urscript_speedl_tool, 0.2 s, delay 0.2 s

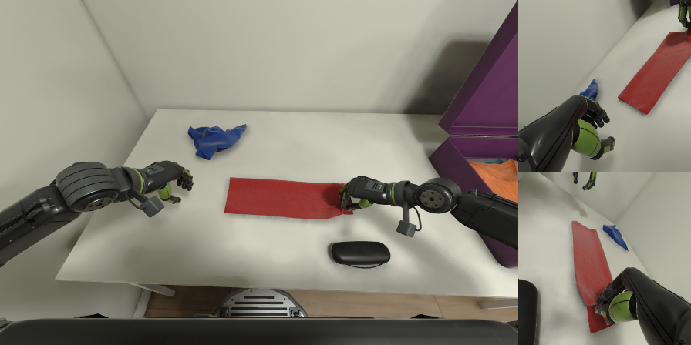R 265 531 290, -11 99 11, -78 -15 61, 0, tips 14 34 126, 21 49 125, 4 50 126, -13 47 122, -28 49 109. L -207 446 281, 5 100 8, -42 10 -90, 26, tips 15 -26 124, 21 -67 125, 4 -67 125, -12 -68 122, -27 -70 109. Base. Head 0 52. Camera 586, 0 79 62, 100 0 0

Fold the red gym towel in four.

speedl(in_tool([-0.062, 0.092, -0.045, -0.15, -0.02, 0.09]), a=5) # right
rq_move(254) # right
set_thumb([0.000, 0.000, 0.000]) # right
set_index([0.000, 0.000, 0.000]) # right
set_middle([0.000, 0.000, 0.000]) # right
set_ring([0.000, 0.000, 0.000]) # right
set_little([0.000, 0.000, 0.000]) # right
speedl(in_tool([0.000, 0.000, 0.000, 0.00, 0.00, 0.00]), a=5) # left
rq_move(186) # left
set_thumb([0.000, 0.000, 0.000]) # left
set_index([0.000, 0.000, 0.000]) # left
set_middle([0.000, 0.000, 0.000]) # left
set_ring([0.000, 0.000, 0.000]) # left
set_little([0.000, 0.000, 0.000]) # left
set_base([0.000, 0.000, 0.00])
set_head([0.00, 0.00])
